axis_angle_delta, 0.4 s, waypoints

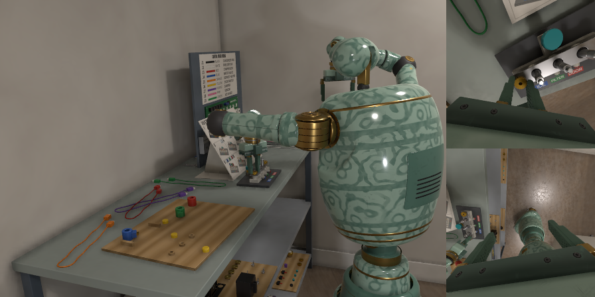R 408 -237 332, 0 0 -100, -57 -82 0, 110. L 514 141 66, 1 -1 -100, -4 -100 1, 25. Base. Camera -746 1047 537, 83 -50 -23, -53 -85 -6

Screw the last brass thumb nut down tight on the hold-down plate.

right position: 0.0 0.0 0.0
left position: -0.1 0.0 -0.1; rotation: 0.01 -0.01 -1.00 49.4; gripper: 0.0
base: 0.0 0.0 0.0
